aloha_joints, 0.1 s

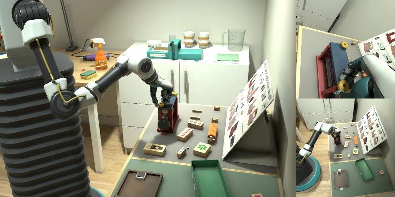R joints 1 31 116 32 -77 1, 441 -323 133, -1 -1 -100, 98 22 -1, 19, tips 16 29 124, 24 63 125, 6 64 125, -10 41 57, -22 41 52. Torso joints 424. Base. Camera -113 -1438 728, 37 83 -42, 90 -42 -4
[0.022, 0.535, 2.026, 0.562, -1.340, 0.019, 0.20, 0.016, 0.029, 0.124, 0.024, 0.063, 0.125, 0.006, 0.064, 0.125, -0.010, 0.041, 0.057, -0.022, 0.041, 0.052, 0.424, 0.000, 0.000, 0.000]

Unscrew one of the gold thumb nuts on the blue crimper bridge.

[0.089, 0.679, 1.918, 1.004, -1.342, -0.446, 0.04, 0.014, 0.036, 0.122, 0.023, 0.059, 0.124, 0.006, 0.061, 0.124, -0.010, 0.041, 0.057, -0.021, 0.041, 0.051, 0.424, 0.000, 0.000, 0.000]
